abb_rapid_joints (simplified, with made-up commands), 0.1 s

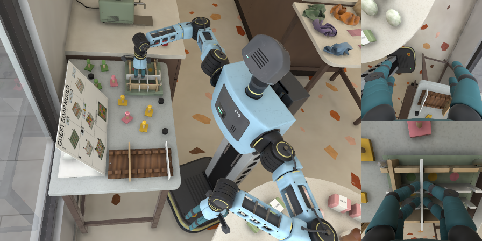R joints 108 113 -115 114 -100 86 -69, 302 -511 926, 0 -1 -100, -30 -95 1, 0, tips 19 -8 130, 19 8 131, -19 8 131, -19 -8 131. L joints 95 84 -82 133 -81 99 46, 345 296 1050, 0 0 -100, 100 -5 0, 112, tips 19 66 131, 19 -66 131, -19 -66 131, -19 66 131. Torso joints 724. Base. Camera 691 454 2031, -35 -46 -81, -90 41 16
T_ROB_R: MoveAbsJ [108.3,112.6,-114.9,114.4,-100.5,85.6,-68.7], v10, fine, tool0;
T_ROB_R: g_MoveTo 0.0;
T_ROB_R: Set_thumb [18.6,-7.6,130.1];
T_ROB_R: Set_index [18.6,7.8,130.8];
T_ROB_R: Set_middle [-18.6,7.7,130.8];
T_ROB_R: Set_ring [-18.6,-7.9,130.6];
T_ROB_L: MoveAbsJ [94.6,83.9,-82.3,132.6,-81.5,98.6,46.3], v10, fine, tool0;
T_ROB_L: g_MoveTo 111.7;
T_ROB_L: Set_thumb [18.6,66.1,131.0];
T_ROB_L: Set_index [18.6,-66.1,131.0];
T_ROB_L: Set_middle [-18.6,-66.1,131.0];
T_ROB_L: Set_ring [-18.6,66.2,131.0];
Set_torso [723.7];
Set_base [0.0,0.0,0.0];

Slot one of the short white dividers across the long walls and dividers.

T_ROB_R: MoveAbsJ [107.9,112.3,-116.0,114.2,-100.9,84.1,-68.5], v50, fine, tool0;
T_ROB_R: Set_thumb [18.6,3.7,124.6];
T_ROB_R: Set_index [18.6,-11.1,120.3];
T_ROB_R: Set_middle [-18.6,-11.2,120.8];
T_ROB_R: Set_ring [-18.6,10.6,120.9];
Set_base [-0.1,0.1,0.0];
